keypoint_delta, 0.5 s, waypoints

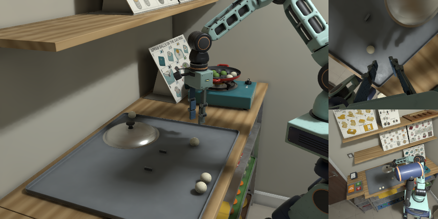R 113 497 1105, -1 100 -1, -55 0 84, 42. Base. Camera 595, -1 39 92, 100 2 0

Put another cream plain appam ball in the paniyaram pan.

R481529435503501502506501504
